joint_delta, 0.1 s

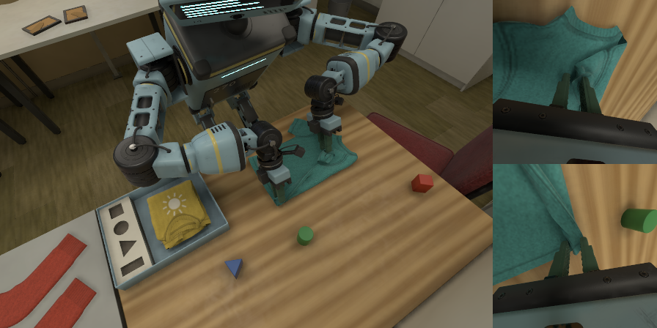R joints 127 32 -95 112 65 -83 -4, 554 -110 779, 41 -2 -91, 91 -6 41, 19. L joints 125 39 -93 127 63 -86 -3, 490 128 780, 40 -2 -91, 91 -4 40, 18. Torso joints 256. Base. Camera 813 -335 1456, -51 25 -83, 52 85 -6

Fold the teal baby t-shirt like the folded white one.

R498493516461571491457500 L501494514468569495468500 B500500500
